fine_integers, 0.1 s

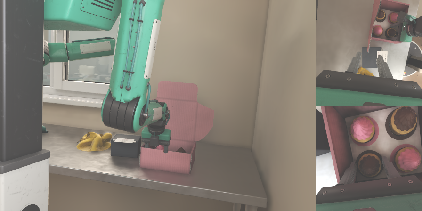R 507 -101 821, 33 7 -94, 22 -98 0, 63. L 606 55 1069, 7 -34 -94, -98 -20 0, 40. Base. Camera -540 -558 1187, 91 40 -14, 41 -91 7
50693,-10133,82111,-30391,-3319,-5296,6271,60569,5469,106852,22413,-18311,3974,4004,0,0,0

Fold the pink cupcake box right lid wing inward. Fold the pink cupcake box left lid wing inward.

50577,-10152,85321,-30390,-3320,-5293,6271,60581,5468,106846,22411,-18308,3971,4004,16,2,-1
